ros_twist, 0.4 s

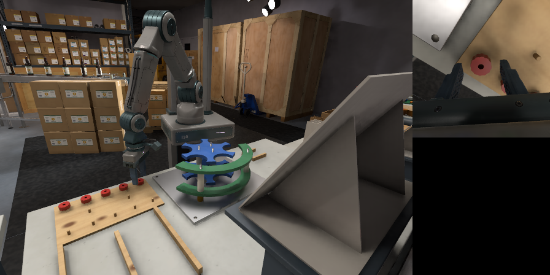R 362 -308 35, 0 0 -100, 84 -55 0, 53. Base. Camera 1098 -338 470, -86 36 -36, 38 93 2

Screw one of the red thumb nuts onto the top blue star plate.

twist: {linear: {x: -0.001, y: -0.001, z: -0.036}, angular: {x: 0.00, y: 0.00, z: 0.00}}
gripper: {position: 0.053}
cmd_vel: {linear: {x: 0.000, y: 0.000}, angular: {z: 0.000}}
